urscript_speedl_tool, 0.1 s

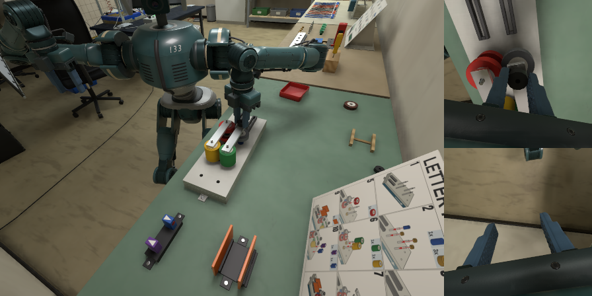R -516 300 611, 1 100 0, 100 -1 -9, 62. L 46 407 537, 1 100 0, 65 0 -76, 27. Base. Camera 542, -3 70 71, 100 5 0

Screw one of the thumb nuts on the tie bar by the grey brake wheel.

speedl(in_tool([0.000, 0.000, 0.000, 0.00, 0.00, 0.00]), a=5) # right
rq_move(112) # right
speedl(in_tool([0.002, -0.004, -0.005, 0.01, 0.00, -0.17]), a=5) # left
rq_move(170) # left
set_base([0.000, 0.000, 0.00])
